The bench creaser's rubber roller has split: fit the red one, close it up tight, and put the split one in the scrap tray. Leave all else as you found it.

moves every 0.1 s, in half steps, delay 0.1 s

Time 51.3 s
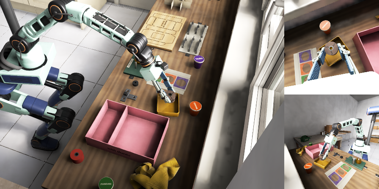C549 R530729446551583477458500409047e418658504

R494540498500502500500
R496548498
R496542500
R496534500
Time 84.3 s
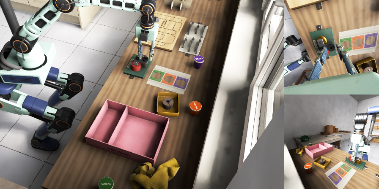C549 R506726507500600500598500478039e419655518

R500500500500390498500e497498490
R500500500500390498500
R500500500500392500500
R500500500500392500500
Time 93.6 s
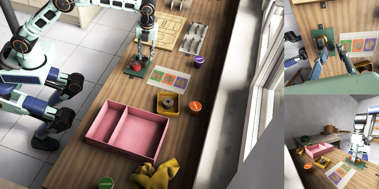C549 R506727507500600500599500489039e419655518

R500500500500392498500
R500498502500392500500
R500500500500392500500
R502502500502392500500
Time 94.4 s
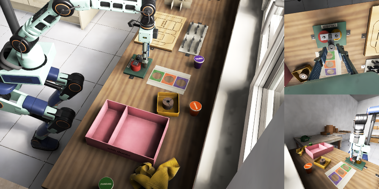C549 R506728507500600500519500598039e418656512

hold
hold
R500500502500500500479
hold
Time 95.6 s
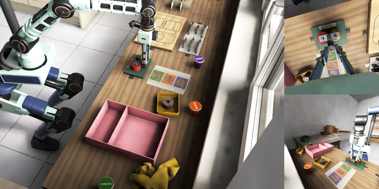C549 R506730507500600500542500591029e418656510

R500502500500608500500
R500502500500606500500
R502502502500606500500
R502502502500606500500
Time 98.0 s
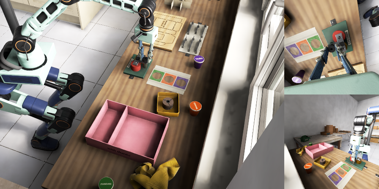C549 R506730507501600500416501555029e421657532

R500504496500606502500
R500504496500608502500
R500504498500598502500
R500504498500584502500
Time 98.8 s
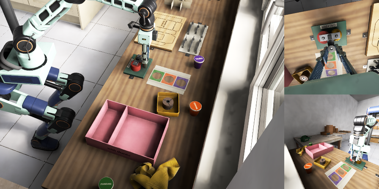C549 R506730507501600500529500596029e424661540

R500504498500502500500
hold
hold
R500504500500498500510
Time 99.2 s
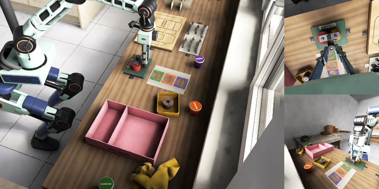C549 R506730507500600500532500595029e424662541

hold
hold
hold
R500498498500496500500
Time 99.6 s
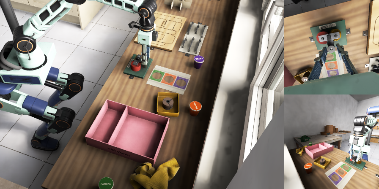C549 R506730507500600500531500595039e424662541

R500488498500482500500
R498480500500462500500
R498484500500430500500
R500496500500404500500
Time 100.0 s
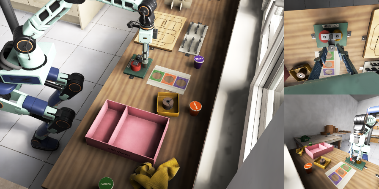C549 R506728507500600500510500600039e424661540

R502500500500394500500
R502500500500390500500
R500500500500390500500e497494488
R498500500500392500500
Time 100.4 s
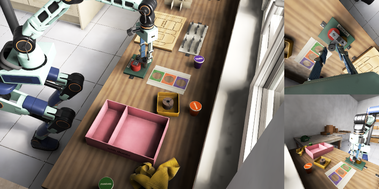C549 R506727507500600499435500576039e423659536

R500500502502390500500
R500500498502392500500
R500500498500392500500
R500498500500394498500
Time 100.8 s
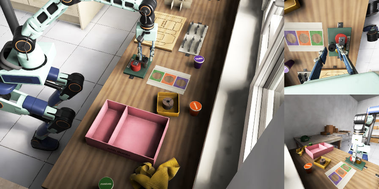C549 R506727507500600500400500504039e422658532

R500500502500390498500
R500500500500392500500
R500500500500390500500
R500500498500392500500
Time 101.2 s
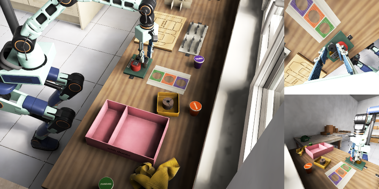C549 R506727507500600500429500429039e420656529

R500498500500392500500
R502500502500392500500
R500500500500392500500e499500490
R500500500500394500500
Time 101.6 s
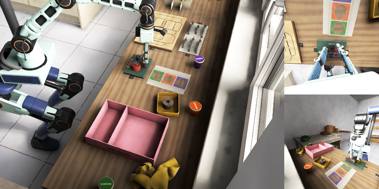C549 R506727507500600500504500400039e420655525

R500500500500392500500
R500500500500390500500
R500500500500390500500
R500500500500392500500
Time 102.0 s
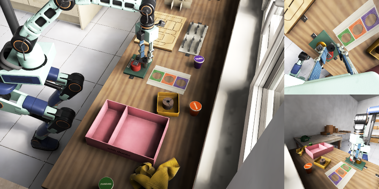C549 R506727507500600499576499435039e419655522

R500500500500392500500
R500500500500392500500
R500500500502392500500
R500500500502392500500
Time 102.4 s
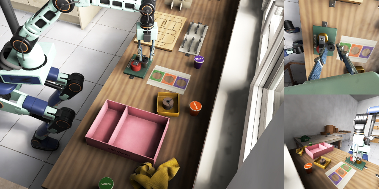C549 R506727507500600500599500512039e419655518

R500500500500392500500
R500500500500392500500
R500500500500390500500
R500502498500396500500
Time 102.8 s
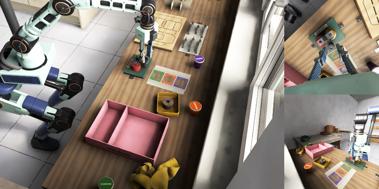C549 R506727507500600500559500581039e419656514

R500512500500424500500
R500520500500454500500e499504480
R500514502500478500500e499504480
hold
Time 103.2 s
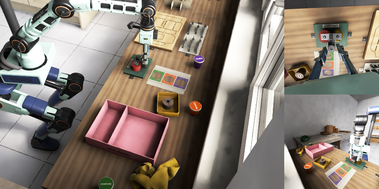C549 R506730507500600499513501599039e418657510

R500500500
R500500500502500500479
hold
hold
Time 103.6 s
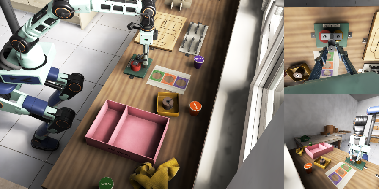C549 R506730507500600500512500599031e418657509

hold
hold
hold
R500500500498510500500
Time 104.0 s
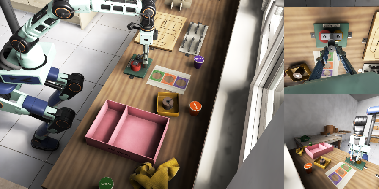C549 R506730507500600500512500599028e418657509

R500500500498550500500
R500500500498588500500
R500500500498604500500
R500500500498606500500
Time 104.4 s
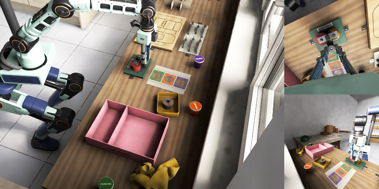C549 R506730507500600500554500584028e418656510

R500500500498604500500
R500500502498608502500
R502500502500608502500
R502500502500608502500
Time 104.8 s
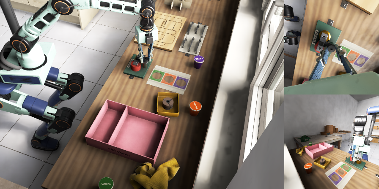C549 R506730507500600500598500519028e418655514

R502500502500606500500
R502500502500608500500
R504500502500608500500
R504500502500606500500
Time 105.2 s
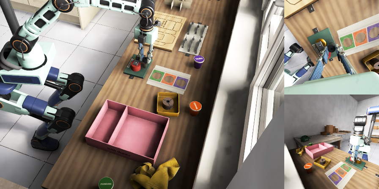C549 R505730507500600500581500441028e418655518

R504500502500604500500
R504502502500608500500
R506502500500606500500
R506502500500608500500
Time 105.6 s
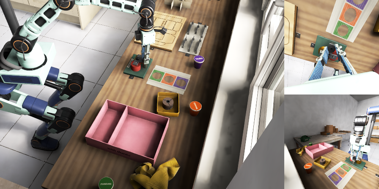C549 R505730507500600500514500401028e419655522

R506502500500606500500
R506502498498608498500
R504502498498606498500
R504502498498606500500
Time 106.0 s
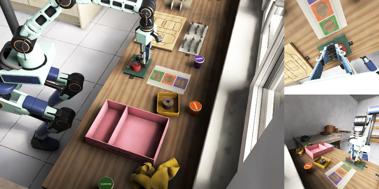C549 R505730507500600500438500422028e420655525

R504502498498606500500
R504502496498606500500
R504502496498608500500
R504502496498608502500e510514525
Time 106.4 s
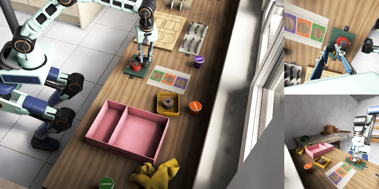C549 R506730507500600501400501491028e420656529

R502502496498608502500
R502502496498606502500
R500502496498606502500
R500502496498606502500
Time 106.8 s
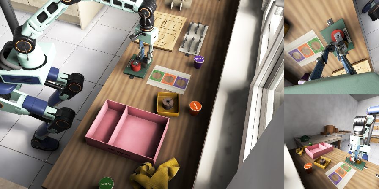C549 R506730507501600500424500566028e421658534

R500502496500608502500
R500502496500604502500
R500502498500590500500
R498502498498580500500
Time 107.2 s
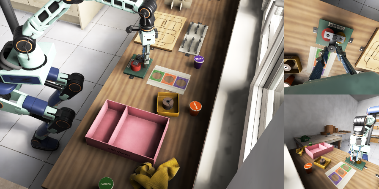C549 R506730507500600500491500600029e423660537

R498502498498568502500e510516523
R500502498500544502500
hold
hold
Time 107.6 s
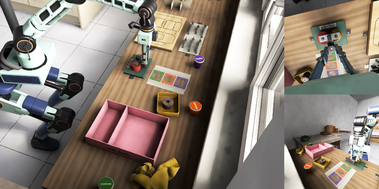C549 R506731507500600500531500595027e424662540

R500500498500500500512
hold
hold
hold
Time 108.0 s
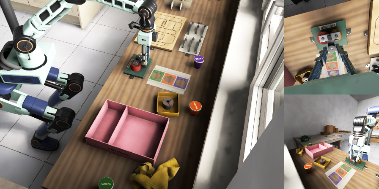C549 R506731507500600500532500595040e424662540

R500498502500496500500
R500488502500482500500
R500480500500468500500
R500484500500452498500
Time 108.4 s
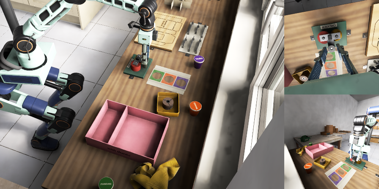C549 R506729507500600500522500597039e424662540

R500496502500440500500e498498498
R500500500500436500500
R502502500500438500500
R500510498500446500500
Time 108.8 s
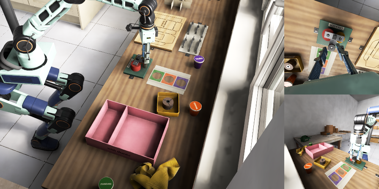C549 R506728507500600500479500598039e423661538

R500520500500460500500
R500516502500478500500
hold
hold
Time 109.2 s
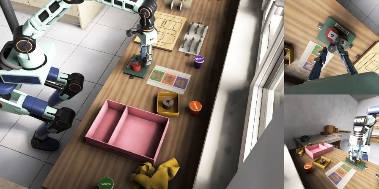C549 R506731507500600500455500589039e423660538

R500500500500500500479
hold
hold
hold
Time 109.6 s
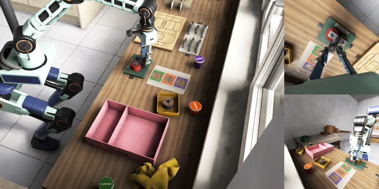C549 R506731507500600500455500589028e423660538

hold
hold
R500500498500508498500
R500500498500544500500
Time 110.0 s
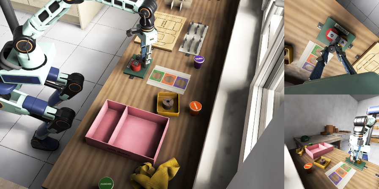C549 R506731507500600500455500589027e423660538

R502500498500582500500
R504500500500602500500
R504500500498602500500
R500500498498564500500
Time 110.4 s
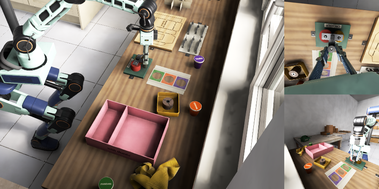C549 R506731507500600500512500599029e424661539

R498500498500526500500
hold
hold
R500500500498500500512
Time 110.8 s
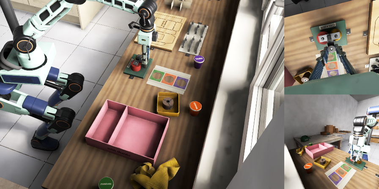C549 R506731507500600500531500595028e424662540

hold
R500500500500500500500
R500500500
R500496500
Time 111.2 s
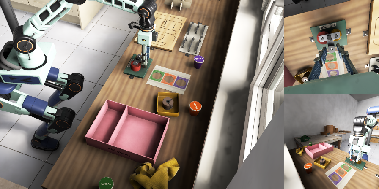C549 R506731507500600500531500595040e424662541

R500478500e502504502
R500456500500500500530e500502500
R498434502500496494500e488484499
R496420500497488486500
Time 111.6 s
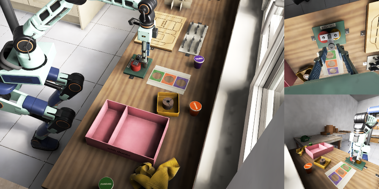C549 R506724507501600500530500595042e424662541

R492422503494476472500
R490432503489466461500
R486442501485464455500
R486448501483464455500
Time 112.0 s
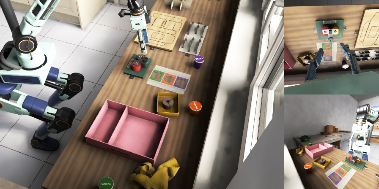C549 R504708507525597496511501599070e410649544

R488458503484470463500
R492470501484478473500
R496484500491488487500
R500494500498496496500
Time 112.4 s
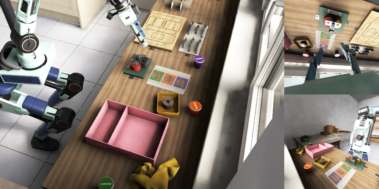C549 R502699507549587493492512599070e386635544

R502500500
hold
hold
hold
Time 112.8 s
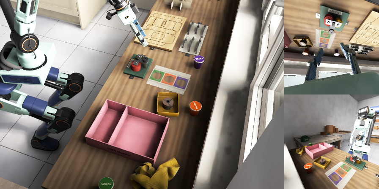C549 R502699507550587493491513599070e385634543

hold
hold
hold
hold
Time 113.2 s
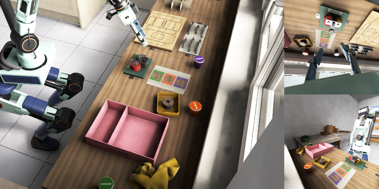C549 R502699507549587493491513599070e385634543

done
